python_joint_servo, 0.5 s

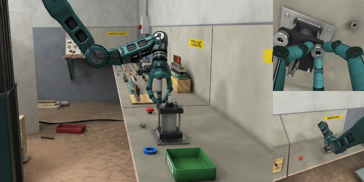R joints 2 28 82 -43 -113 -94, 511 -86 147, 0 0 -100, 25 97 0, 20, tips 0 -19 152, 15 9 152, -16 9 152. Torso joints 822. Base. Camera 192 -1298 433, 18 96 -20, 98 -18 -1
arm.servo_j([0.039, 0.488, 1.431, -0.752, -1.972, -1.646])
arm.gripper.move(0.020)
arm.move_thumb(0.000, -0.019, 0.152)
arm.move_index(0.015, 0.009, 0.152)
arm.move_middle(-0.016, 0.009, 0.152)
torso.move(0.822)
base.move(0.000, 0.000, 0.000)

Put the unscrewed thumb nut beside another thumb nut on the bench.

arm.servo_j([0.013, 0.439, 1.584, -0.796, -1.983, -1.654])
arm.gripper.move(0.005)
arm.move_thumb(0.000, -0.008, 0.148)
arm.move_index(0.001, 0.000, 0.145)
arm.move_middle(-0.002, 0.001, 0.145)
